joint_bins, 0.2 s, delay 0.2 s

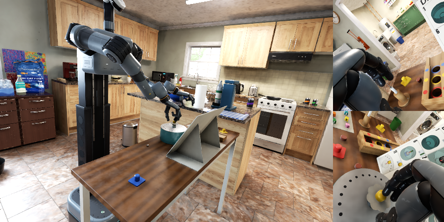R joints 81 18 -111 95 25 -40 90, 454 178 148, 1 1 -100, 70 71 1, 30, tips 17 23 123, 26 69 124, 6 70 124, -13 40 67. L joints -36 44 -2 120 -25 -38 73, 432 458 201, 36 23 -90, -83 -36 -42, 50, tips 17 -14 124, 27 -80 125, 6 -80 125, -13 -40 66. Torso joints 816. Camera 955 -721 451, -51 83 -24, 84 54 9

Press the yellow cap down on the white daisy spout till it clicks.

127 127 128 127 128 128 128 84 128 128 128 128 128 128 128 128 128 128 128 128 128 128 128 128 128 128 128 133 128 128 128 128 128 128 128 128 128 128 128 128 128
